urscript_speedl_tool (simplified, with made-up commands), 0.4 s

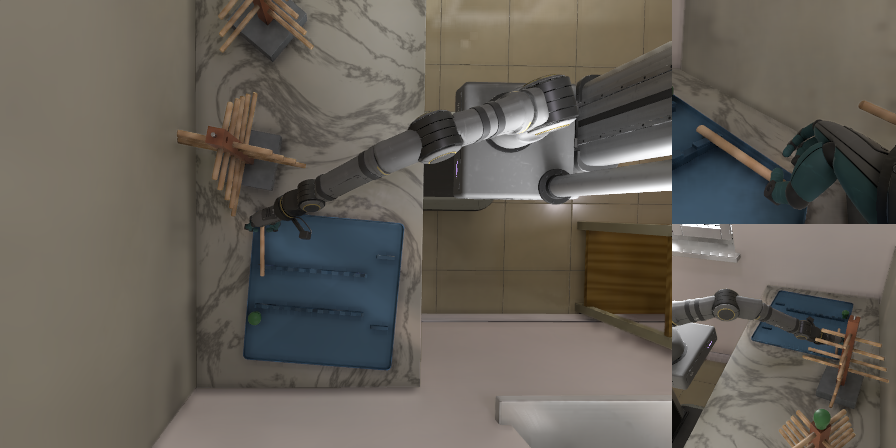R -173 1064 -54, -19 89 -42, -98 -21 1, 11, tips 15 23 91, 14 56 92, 5 37 62. Base. Camera 1106, 3 100 -3, 100 -3 0

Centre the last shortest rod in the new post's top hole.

speedl(in_tool([-0.006, 0.001, 0.014, 0.00, 0.00, 0.00]), a=5)
rq_move(221)
set_thumb([0.000, 0.000, 0.000])
set_index([0.000, 0.000, 0.000])
set_middle([0.000, 0.000, 0.000])
set_base([0.000, 0.000, 0.000])
